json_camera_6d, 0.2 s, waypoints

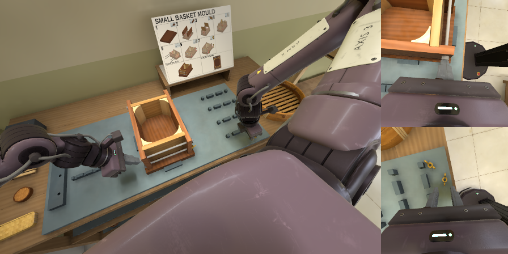R 271 32 657, 34 47 82, 26 79 -56, 30. L -201 125 528, 45 32 83, 41 76 -51, 0. Base. Head -35 56. Camera 638, 0 -56 -83
{"right": {"position": [0.271, 0.032, 0.657], "rotation": [0.902, -0.408, -0.145, 0.265, 0.785, -0.559], "gripper": 0.030}, "left": {"position": [-0.201, 0.125, 0.528], "rotation": [0.795, -0.568, -0.215, 0.406, 0.760, -0.508], "gripper": 0.000}, "base": [0.000, 0.000, 0.000], "head": [-0.608, 0.975]}

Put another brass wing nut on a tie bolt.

{"right": {"position": [0.299, 0.026, 0.659], "rotation": [0.817, -0.494, -0.297, 0.282, 0.792, -0.541], "gripper": 0.030}, "left": {"position": [-0.199, 0.124, 0.528], "rotation": [0.790, -0.572, -0.220, 0.406, 0.757, -0.512], "gripper": 0.029}, "base": [0.000, 0.000, 0.000], "head": [-0.605, 0.975]}
